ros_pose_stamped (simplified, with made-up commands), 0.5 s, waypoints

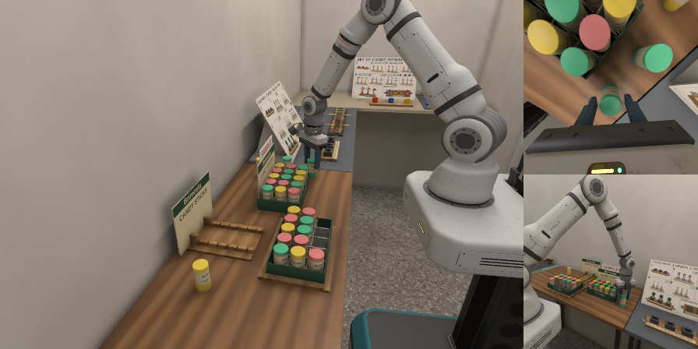R 448 -301 58, 0 0 -100, 63 -78 0, 50. Base. Camera 441 801 569, 16 -88 -45, -99 -16 -4
pose: {position: {x: 0.4481, y: -0.3012, z: 0.0576}, orientation: {x: 0.943, y: 0.333, z: 0.000, w: 0.000}}
gripper: {position: 0.0496}
base: {forward: 0.0000, left: 0.0000, turn_left: 0.000}

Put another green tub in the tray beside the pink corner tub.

pose: {position: {x: 0.4479, y: -0.3011, z: 0.0577}, orientation: {x: 0.944, y: 0.330, z: 0.000, w: 0.001}}
gripper: {position: 0.0296}
base: {forward: 0.0002, left: 0.0000, turn_left: 0.000}
